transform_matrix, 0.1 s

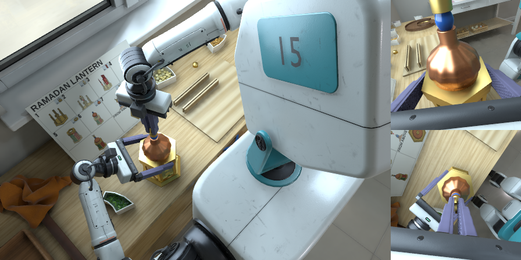R 402 53 287, 0 0 -100, -90 -44 0, 8. L 401 45 133, -19 -89 -42, -98 21 0, 119. Base. Camera 18 248 978, 37 -35 -86, -69 -72 0
right matrix: 0.442 -0.897 -0.001 0.402 -0.897 -0.442 0.003 0.053 -0.003 -0.001 -1.000 0.287; gripper: 0.008
left matrix: -0.089 -0.977 -0.194 0.401 -0.408 0.214 -0.888 0.045 0.909 0.000 -0.418 0.133; gripper: 0.119
base: 0.000 0.000 0.000

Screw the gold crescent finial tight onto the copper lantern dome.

right matrix: 0.432 -0.902 -0.002 0.403 -0.902 -0.432 0.001 0.053 -0.002 0.001 -1.000 0.286; gripper: 0.006
left matrix: -0.088 -0.977 -0.195 0.400 -0.412 0.214 -0.886 0.046 0.907 0.002 -0.422 0.129; gripper: 0.109
